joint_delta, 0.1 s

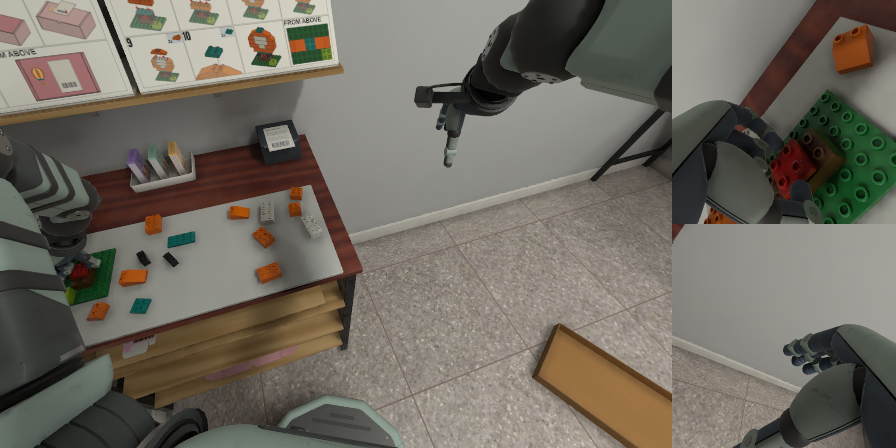R joints 154 14 41 96 46 -22 -11, 550 -115 1104, 0 0 -100, 100 0 0, 81, tips 13 -10 103, 18 89 104, 3 90 105, -11 90 102. L joints 131 31 -27 95 33 -15 61, 347 609 838, 2 -2 -100, 41 -91 3, 21, tips 14 -17 91, 14 -63 92, 5 -37 53, -8 -36 47. Torso joints 673. Base. Camera 128 12 1398, 60 8 -79, 14 -99 0

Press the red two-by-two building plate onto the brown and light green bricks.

R500500500501500500500500 L513495495505504493497493t500495500i499501500m500501509r500502509 B500500500
